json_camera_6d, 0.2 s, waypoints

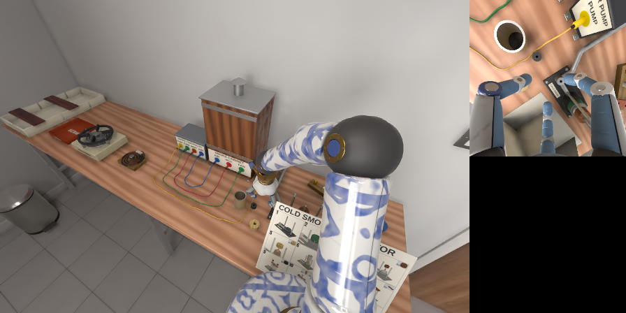R 120 158 808, 8 56 83, 100 -6 -5, 60, tips 0 -38 146, 33 19 146, -33 19 146. Base. Camera 1609, 0 -73 -69
{"arm": {"position": [0.120, 0.158, 0.808], "rotation": [-0.025, -0.827, 0.562, 0.997, -0.063, -0.049], "gripper": 0.060, "thumb": [0.000, -0.038, 0.146], "index": [0.033, 0.019, 0.146], "middle": [-0.033, 0.019, 0.146]}, "base": [0.000, 0.000, 0.000]}

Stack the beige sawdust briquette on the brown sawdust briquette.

{"arm": {"position": [0.102, 0.204, 0.814], "rotation": [-0.022, -0.793, 0.608, 0.994, -0.080, -0.069], "gripper": 0.060, "thumb": [0.000, -0.038, 0.146], "index": [0.033, 0.019, 0.146], "middle": [-0.033, 0.019, 0.146]}, "base": [0.000, 0.000, 0.000]}
